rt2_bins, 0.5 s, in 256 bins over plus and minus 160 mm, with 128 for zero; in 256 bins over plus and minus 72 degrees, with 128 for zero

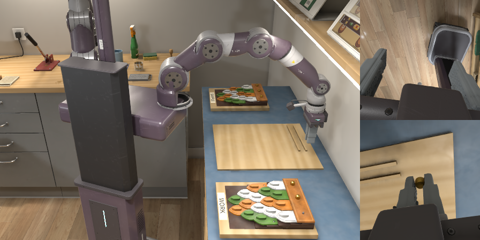R 247 -666 97, 0 0 -100, -93 -36 0, 14. L 365 377 263, 0 0 -100, 0 -100 0, 94. Base. Camera -1066 -698 849, 81 35 -47, 39 -92 -3

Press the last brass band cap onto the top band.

0 39 123 140 128 128 128 255 128 128 128 128 128 128 0 128 128 128
